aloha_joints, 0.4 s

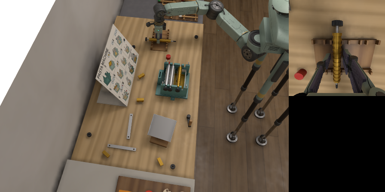R joints 48 102 -88 70 -79 96 20, 831 -130 43, 0 0 -100, 5 -100 0, 36. Torso joints 551. Base. Camera 668 1179 1387, 11 -52 -85, -98 -18 -2
[0.836, 1.783, -1.542, 1.227, -1.383, 1.670, 0.350, 0.30, 0.551, 0.000, 0.000, 0.000]

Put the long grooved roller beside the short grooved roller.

[0.837, 1.783, -1.542, 1.228, -1.383, 1.669, 0.350, 0.00, 0.551, 0.000, 0.000, 0.000]
